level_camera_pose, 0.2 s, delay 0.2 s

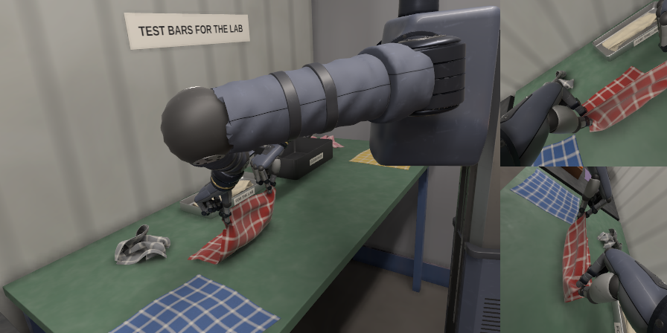R 20 402 993, 0 100 -1, -84 -1 -55, 0, tips 8 38 125, 17 46 124, 6 45 63, -10 43 56, -22 42 51. L -103 402 829, 12 98 13, 75 0 -66, 0, tips 15 -40 126, 17 -51 126, 7 -45 63, -10 -43 56, -22 -41 51. Base. Camera 530, -3 31 95, 100 9 0
R505601498500600499416499445000t500500500i500500500m500500500r500500500l500500500 L474600457512598513575500434000t500500500i500500500m500500500r500500500l500500500 B500500500

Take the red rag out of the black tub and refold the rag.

R503602499503600498417501445000t507513497i501492497 L473602457513599511576497435000t500486496i501511496m500501501
